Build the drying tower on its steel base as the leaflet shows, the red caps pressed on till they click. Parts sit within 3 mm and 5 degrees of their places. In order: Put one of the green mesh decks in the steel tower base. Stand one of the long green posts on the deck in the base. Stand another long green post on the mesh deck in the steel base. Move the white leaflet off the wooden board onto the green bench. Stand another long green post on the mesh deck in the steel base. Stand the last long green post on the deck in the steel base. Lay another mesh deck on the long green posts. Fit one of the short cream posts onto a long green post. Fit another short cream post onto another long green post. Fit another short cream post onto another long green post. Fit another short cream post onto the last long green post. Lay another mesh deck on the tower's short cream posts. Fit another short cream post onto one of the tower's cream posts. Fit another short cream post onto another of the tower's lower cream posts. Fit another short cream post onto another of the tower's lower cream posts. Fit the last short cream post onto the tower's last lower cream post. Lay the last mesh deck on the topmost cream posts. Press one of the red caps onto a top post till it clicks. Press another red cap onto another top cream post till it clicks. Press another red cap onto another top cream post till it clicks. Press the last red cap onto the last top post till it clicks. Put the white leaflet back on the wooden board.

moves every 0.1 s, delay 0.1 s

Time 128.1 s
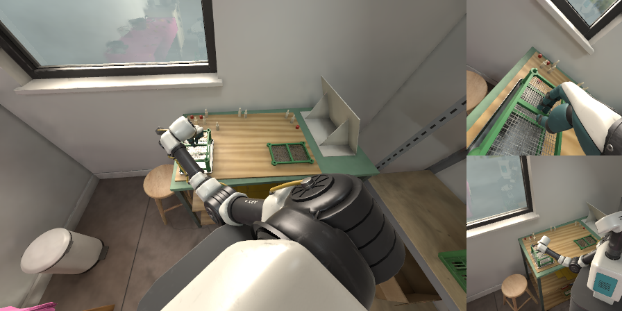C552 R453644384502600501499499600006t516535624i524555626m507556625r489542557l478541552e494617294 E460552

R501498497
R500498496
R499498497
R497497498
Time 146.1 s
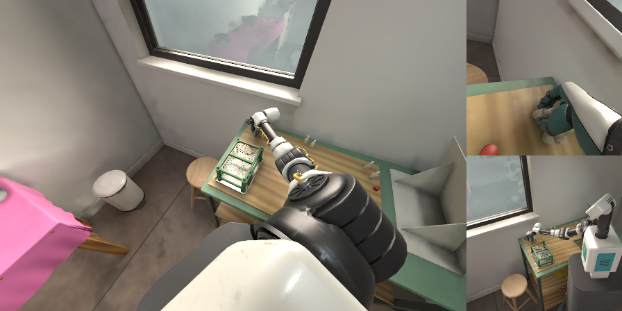C552 R536664425499600500473500596014t515530624i524558626m506559625r490540566l479539559e551604322 E460552

R498492498t501512497r500500497
R496480496m500495498r500500497l501501498
R491467491l501501498
R484459484r499500497l501501498
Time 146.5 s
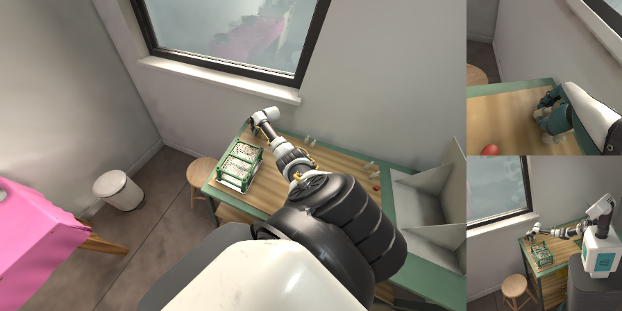C552 R535661425499600500473500596012t515531624i524558626m506560625r491540562l479539556e552604322 E460552

R477457476l500500498
R474460467500500500500t502514496i498492497m500494497r500501497l500500498
R472465460t502516495i498491497m500493497l500500498
R470469456r500501498l500501498
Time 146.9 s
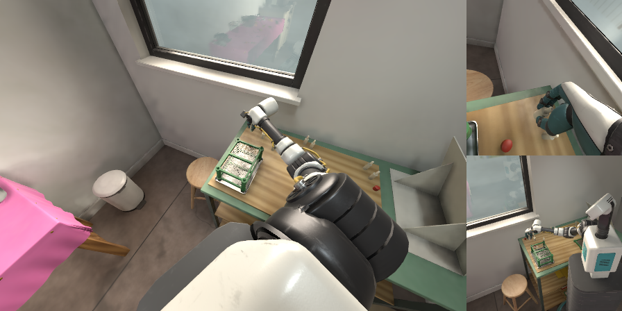C552 R527646416500600501474499596012t515531624i524558626m506560625r490540559l479540554e561605317 E460552

R469473456r499501498
R468477456l500501499
R471483462
R477490470r500502499
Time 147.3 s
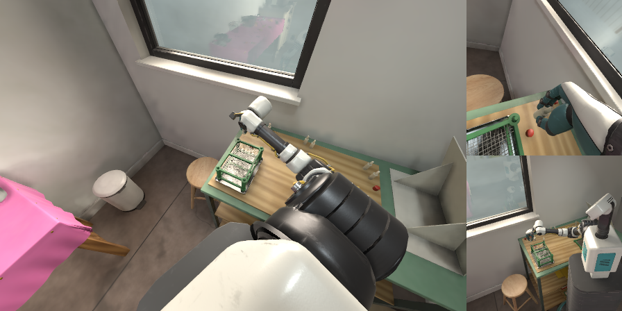C552 R515635400500600501474499596012t515532624i524557626m507559625r490541556l478541552e567607311 E460552

R485496481
hold
Rt501511497i498493497m499495498
R499498500
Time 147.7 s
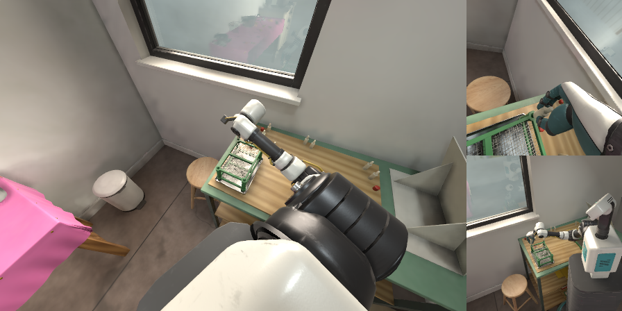C552 R509633391500600501474499596012t515532624i524557626m507559625r490543556l478542551e564611308 E460552

hold
hold
R498500500
R498503501499500501500
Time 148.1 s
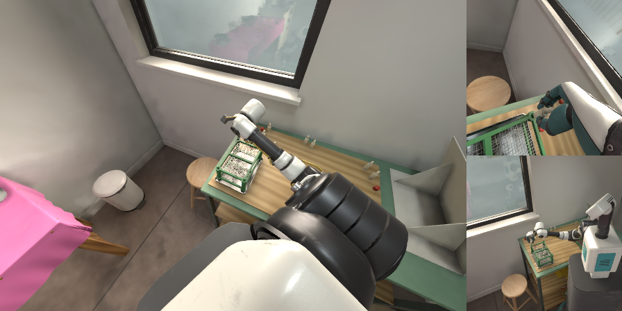C552 R508633391500600500474500596012t515531624i524558625m506559625r490543556l478542551e563611308 E460552

R499504500
R499504500500500501500
R499504499
R499504499
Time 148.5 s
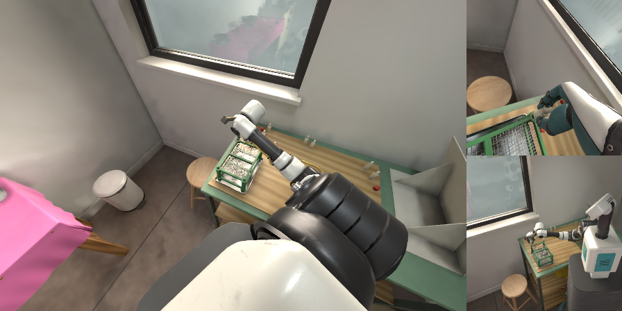C552 R508635392498600500473500596012t515531624i524558625m506559625r490543556l478542551e563612308 E460552

R499504499
R500504499
R500504499
R500504499
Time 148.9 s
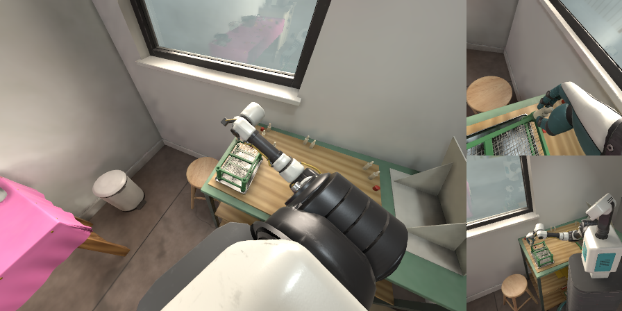C552 R508637392498600500473500596012t515531624i524558625m506559625r490543556l478542551e563613307 E460552

hold
R499501499
Rt502514496
Rt502515495i498491497m500494497
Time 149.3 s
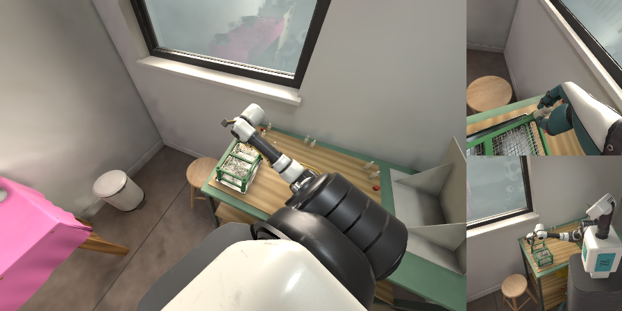C552 R508638392498600500473499596012t515531624i524557625m506559625r490543556l478542551e562613307 E460552

Rt502516495m500493497
Rt501511497i499494498m500496498
R500499499t500502500i500499500m500499500
R500498499t500498500i500502500m500502500
Rt500496500i500504500m500504500
R499496499t500499500i500500499m500501500
R500487499t500498500i500502500m500502500
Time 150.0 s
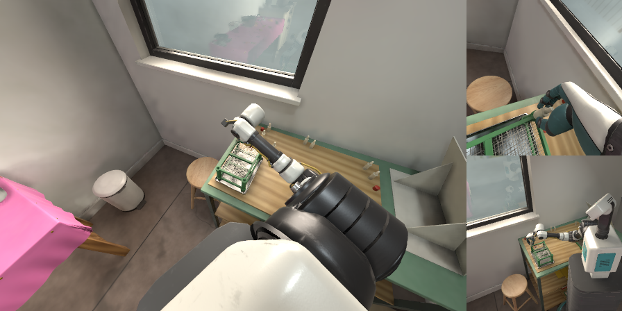C552 R508638392498600500473500596016t514529624i524560626m506561625r490543556l478542551e563613307 E460552

R504479502t500494500i500510500m500508500r500498504l500499502
R515479508l500498505
R528485514r500498507l500499504
R539493520
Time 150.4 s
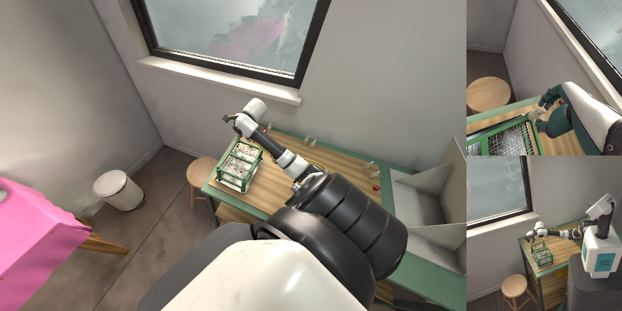C552 R511632393498600500473499596029t514524624i524568625m506568625r490541559l478540553e567608310 E460552

R545500524l501500502
R544508526500500499500r500500502
R541514528t501500500r500500502l500500502
R538519530r500500502l500500502
